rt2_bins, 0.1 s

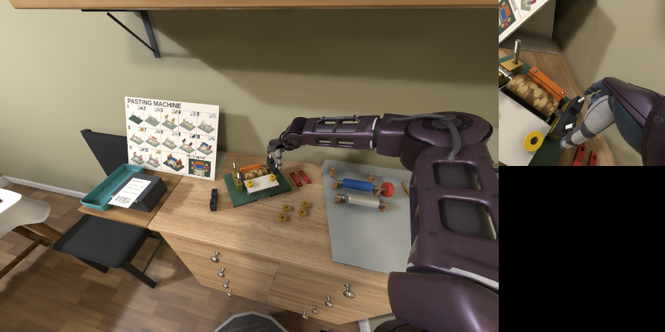R 604 -188 103, 0 1 -100, 98 18 0, 60, tips 12 -10 103, 12 89 103, 5 37 62, -8 34 55, -18 32 50. Base. Camera 133 -16 525, 72 -12 -68, -16 -99 0

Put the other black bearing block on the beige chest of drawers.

0 128 128 124 128 128 128 63 128 128 128 128 128 128 128 128 128 128 128 128 128 128 128 128 128 128
